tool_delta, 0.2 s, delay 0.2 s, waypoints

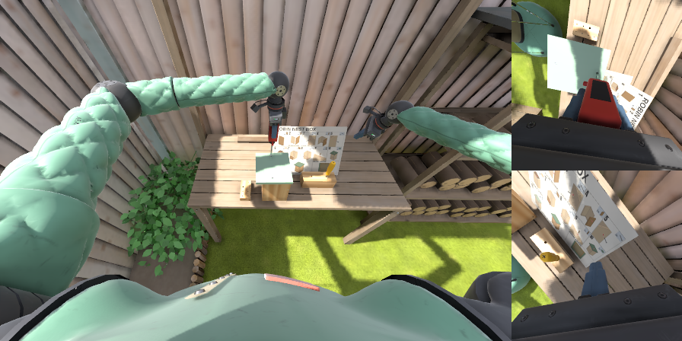R 512 579 666, -24 90 36, 45 -23 86, 0. L 79 503 611, 2 100 0, 0 0 100, 42. Base. Head 0 52. Camera 1643, 0 79 61, 100 0 0

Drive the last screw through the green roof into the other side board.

R500500500500500500500 L500500514499501501491 B500500500 E498496
